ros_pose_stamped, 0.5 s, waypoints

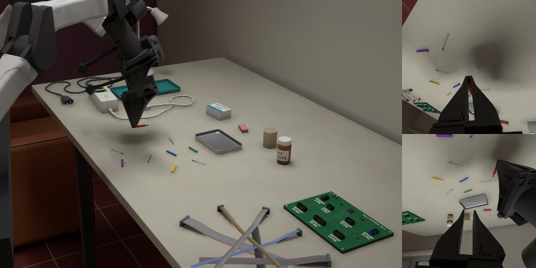R 496 32 185, 51 -3 -86, 20 97 9, 16. L 492 115 58, 19 -40 -89, 31 89 -33, 5. Camera 225 -1355 680, 28 87 -40, 95 -30 1
right_pose: {position: {x: 0.4960, y: 0.0321, z: 0.1849}, orientation: {x: 0.111, y: 0.958, z: 0.017, w: 0.263}}
right_gripper: {position: 0.0156}
left_pose: {position: {x: 0.4923, y: 0.1151, z: 0.0585}, orientation: {x: 0.137, y: 0.964, z: -0.190, w: 0.128}}
left_gripper: {position: 0.0051}

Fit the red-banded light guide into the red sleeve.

right_pose: {position: {x: 0.5148, y: -0.0032, z: 0.1945}, orientation: {x: 0.149, y: 0.952, z: 0.011, w: 0.269}}
left_pose: {position: {x: 0.5032, y: 0.1163, z: 0.0447}, orientation: {x: 0.210, y: 0.971, z: -0.037, w: 0.105}}
left_gripper: {position: 0.0000}
